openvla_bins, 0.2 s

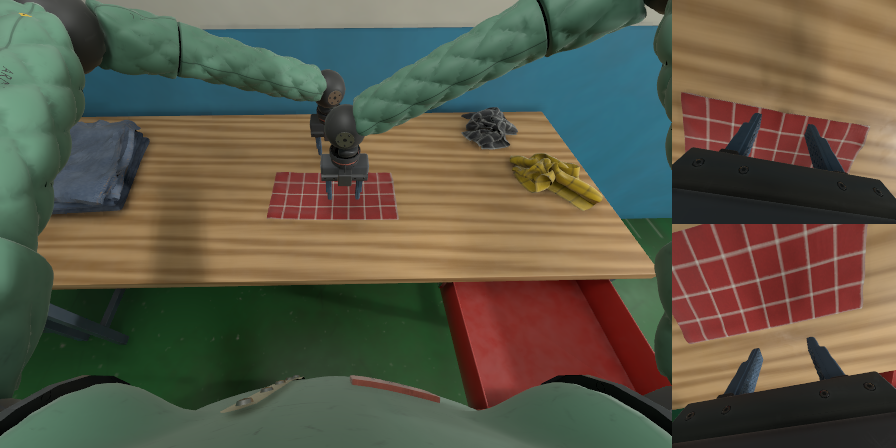R 20 -80 756, 0 58 82, 100 -1 1, 62. L -14 -232 896, 3 53 85, 100 1 -4, 61. Base. Head 0 54. Camera 1493, 0 -57 -82

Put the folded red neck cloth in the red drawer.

128 128 128 128 128 128 144 131 134 120 116 126 130 142 128 128 128 128 128
